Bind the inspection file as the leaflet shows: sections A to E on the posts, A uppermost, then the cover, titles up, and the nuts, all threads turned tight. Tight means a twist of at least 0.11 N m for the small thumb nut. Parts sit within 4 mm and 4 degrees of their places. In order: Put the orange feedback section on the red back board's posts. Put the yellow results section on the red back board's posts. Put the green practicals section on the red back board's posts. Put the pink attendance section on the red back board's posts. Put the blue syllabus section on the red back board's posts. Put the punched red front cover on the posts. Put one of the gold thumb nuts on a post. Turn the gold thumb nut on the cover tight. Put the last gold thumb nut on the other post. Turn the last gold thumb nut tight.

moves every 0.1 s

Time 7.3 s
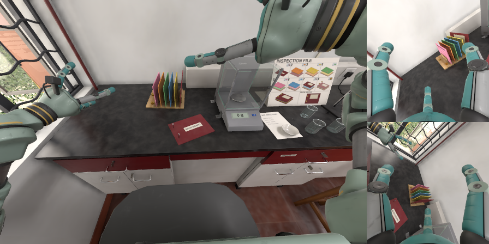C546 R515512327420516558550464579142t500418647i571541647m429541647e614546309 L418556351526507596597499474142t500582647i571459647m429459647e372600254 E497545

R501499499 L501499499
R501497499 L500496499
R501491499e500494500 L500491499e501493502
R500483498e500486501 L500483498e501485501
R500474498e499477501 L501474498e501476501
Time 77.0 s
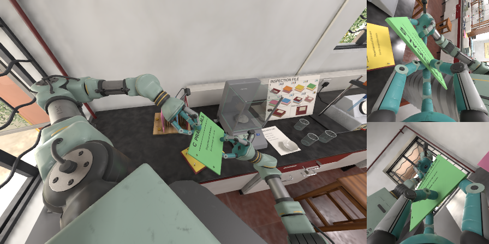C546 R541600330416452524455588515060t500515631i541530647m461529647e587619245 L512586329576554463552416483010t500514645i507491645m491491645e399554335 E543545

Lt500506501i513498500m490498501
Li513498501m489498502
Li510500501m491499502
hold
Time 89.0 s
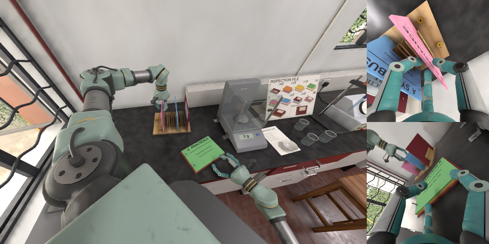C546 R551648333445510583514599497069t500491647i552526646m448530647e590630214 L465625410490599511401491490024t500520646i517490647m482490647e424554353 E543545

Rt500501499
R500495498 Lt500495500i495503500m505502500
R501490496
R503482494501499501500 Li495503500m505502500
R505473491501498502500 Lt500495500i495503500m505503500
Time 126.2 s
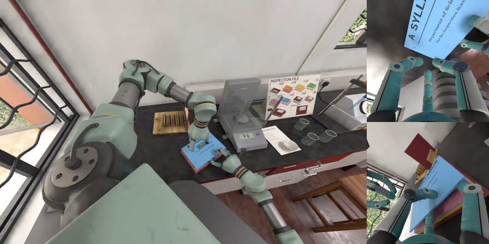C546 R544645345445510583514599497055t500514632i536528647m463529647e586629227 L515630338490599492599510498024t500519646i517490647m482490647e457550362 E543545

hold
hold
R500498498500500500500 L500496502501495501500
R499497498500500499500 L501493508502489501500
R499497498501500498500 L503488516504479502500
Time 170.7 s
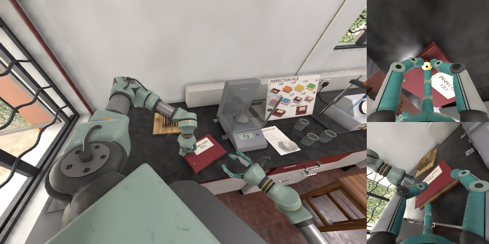C546 R560637328443515580524597499069t500492647i553528647m449530647e605619211 L505651345500600500472500596015t500514646i515491646m488492646e442563359 E543545

L501499498500578500500e512485504
L501499498500579500500
L501499498500579500500
L501499498500579500500e515482504
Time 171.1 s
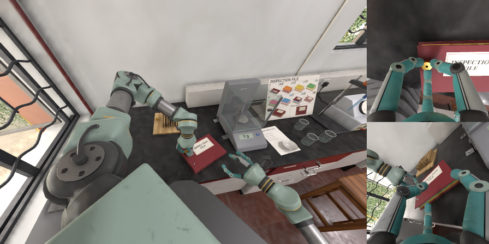C546 R560637328443515580525597499069t500492647i553528647m449530647e605619211 L505652344500600500557500582015t500514646i515491646m488492646e445559361 E543545

L500498498501578500500
L500498498501578500500
L500499498500578500500e516482502
L500499499500578501500
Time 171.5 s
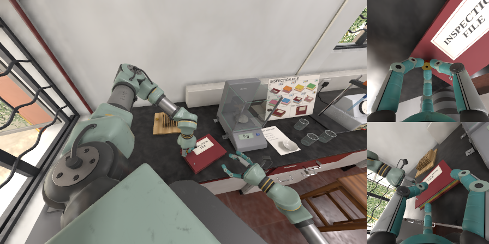C546 R560637328443515580524597499069t500492647i553528647m449530647e605619211 L505651344500600500600500508015t500513646i515491646m487492646e449553362 E543545

L499498499500578501500e520477502
L499498499500576500500e515483501
L499498499500574500500e509492500
L500499499500572500500e505498500
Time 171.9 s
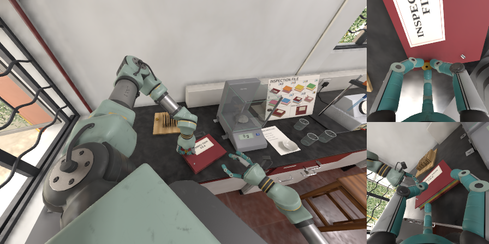C546 R560637328443515580524597499069t500492647i553528647m449530647e605619211 L504652344500600500570500429015t500513646i515490646m487492646e454547362 E543545

L500499500500572500500t501487493i481514487e502501500
L500498500500571500500
L500498500500571500500e504497500
L500498500500571500500e505496500
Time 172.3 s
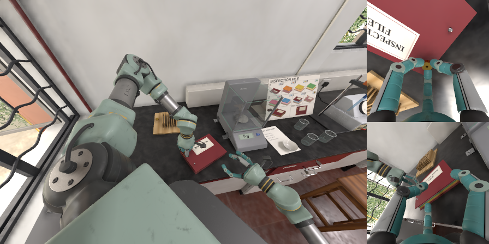C546 R560637328443515580525597499069t500492647i553528647m449530647e606619211 L504651344500600500497500400015t500514646i515491646m487492646e455546362 E543545

L500499500500571500500e503499500
L500498500500572500500e502499500
L501498500500574500500
L501498500500569500500
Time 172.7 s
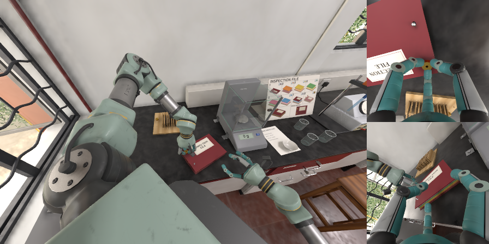C546 R560637328443515580524597499069t500492647i553528647m449530647e605619211 L504652344500600500425500434015t500514646i515491646m487492646e455545362 E543545

L501498499500548500500e511492500
hold
L500498498500508500500
Lt501486493i481512488m517506490
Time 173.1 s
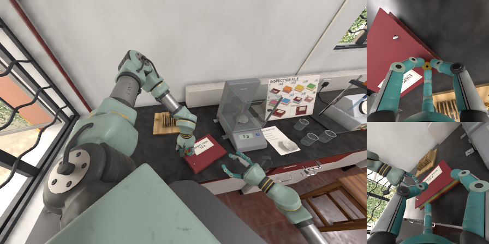C546 R560637328443515580524597499069t500492647i553528647m449530647e605619211 L504652344500600500405500470015t500514646i515492646m487493646e457543362 E543545

hold
Lt501486493
Lt501486493
Lt501486493
Lt501486493
Lt501488494i482511490m515506492
L501499498501499500500t501494498i492505496m507503497
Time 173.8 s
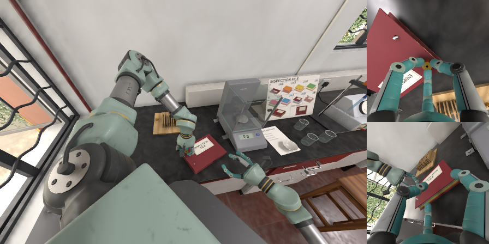C546 R560637328443515580524597499069t500492647i553528647m449530647e605619211 L504652344500600500405500470015t500514646i515492646m488492646e457543362 E543545

L501499498501496500500t500501500i501500500m499500500e499507500
L501499498500489500500t500502500i501499500m499499500e492514500
L500499498500481500500t500502500i502498500m498498500e482522500
Re498500503 L500499497500464500500t500503500i503498500m497498500e473535498
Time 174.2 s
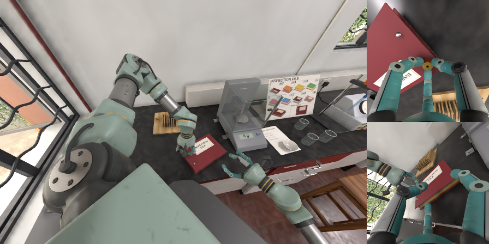C546 R560637328443515580524597499069t500492647i553528647m449530647e606619211 L504651344500600500409500458020t500518647i517490646m485491646e454546362 E543545

L500499498500446500500t500506499i505497500m495497500e471539497
L500499498500431500500t500506499i503498500m495497500
L499499499500424500500
L500498499501422500500t500501500
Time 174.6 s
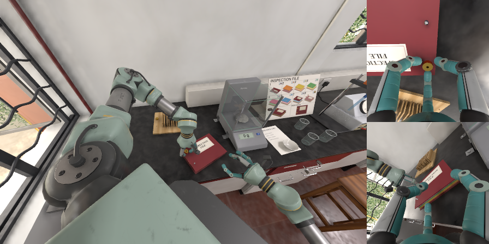C546 R560636328443515580525597499069t500492647i553528647m449530647e606619211 L504651344500600500463500407031t500524646i520488646m480488646e446556361 E543545

L501498499501422500500
L501499499501423499500
L500499499501424499500e493513497
L500499498500424499500
